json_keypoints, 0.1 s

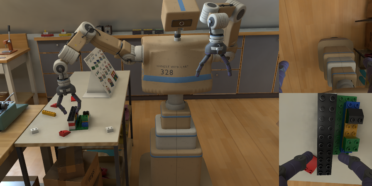R 349 -573 94, -1 8 -100, -13 99 8, 43, tips 0 -30 146, 0 30 146. L 388 129 293, 0 0 -100, 0 -100 0, 126, tips 0 75 146, 0 -74 147. Base. Camera 1529 -171 666, -93 -4 -38, -3 100 -3
{"right": {"points": [350.4, -582.7, 213.8, 353.2, -604.1, 91.6, 344.9, -541.4, 96.9], "thumb": [0.0, -30.2, 146.1], "index": [0.0, 29.8, 146.5]}, "left": {"points": [388.1, 128.4, 412.8, 387.8, 55.5, 292.7, 387.9, 201.6, 292.9], "thumb": [0.0, 74.6, 146.0], "index": [0.0, -74.0, 146.6]}, "base": [0.0, 0.0, 0.000]}

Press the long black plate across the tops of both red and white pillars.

{"right": {"points": [343.6, -583.1, 212.6, 346.3, -604.8, 90.4, 337.9, -541.7, 95.7], "thumb": [0.0, -30.3, 146.1], "index": [0.0, 30.1, 146.7]}, "left": {"points": [388.1, 128.3, 412.7, 387.9, 55.5, 292.6, 387.9, 201.6, 292.8]}}
